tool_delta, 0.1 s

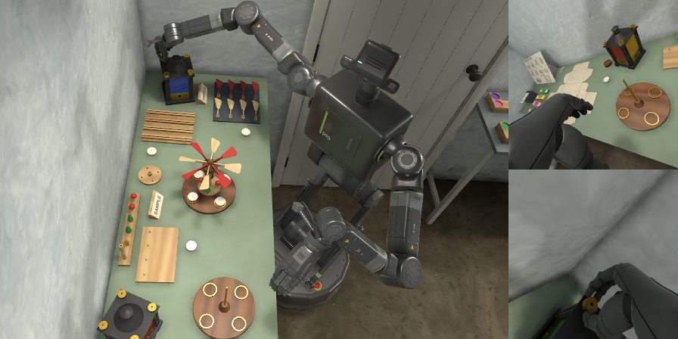R -257 1343 1507, 0 100 0, -48 0 88, 20, tips 13 30 124, 24 65 125, 6 64 124, -10 40 62, -21 40 56. L 223 1235 513, 0 100 0, 74 0 67, 96, tips 15 12 123, 21 -106 124, 4 -106 125, -13 -107 122, -28 -104 102. Base. Camera 1521, 8 81 57, 99 -10 0

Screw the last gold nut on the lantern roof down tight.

R498500499500500454503t501499500i500503500m500501500l500500500 L499501499500500500500 B500500500
